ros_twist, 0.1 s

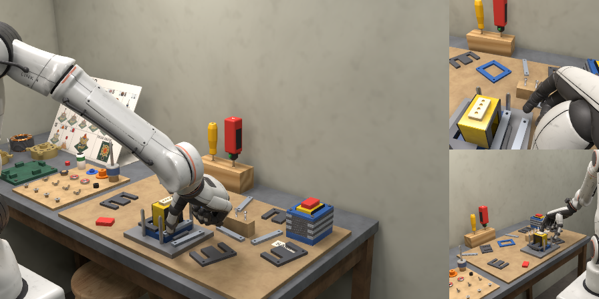R 486 -201 880, 6 47 -88, 99 -14 -1, 52, tips 21 16 177, 21 117 178, 9 62 106, -14 57 94, -30 56 85. Base. Camera -415 -1049 1496, 73 59 -33, 62 -78 -2

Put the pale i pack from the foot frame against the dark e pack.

twist: {linear: {x: 0.002, y: 0.003, z: -0.009}, angular: {x: 0.03, y: -0.01, z: 0.00}}
gripper: {position: 0.052}
thumb: {thumb_x: 0.000, thumb_y: 0.000, thumb_z: 0.000}
index: {index_x: 0.000, index_y: 0.000, index_z: 0.000}
middle: {middle_x: 0.000, middle_y: 0.000, middle_z: 0.000}
ring: {ring_x: 0.000, ring_y: 0.000, ring_z: 0.000}
little: {little_x: 0.000, little_y: 0.000, little_z: 0.000}
cmd_vel: {linear: {x: 0.000, y: 0.000}, angular: {z: 0.00}}
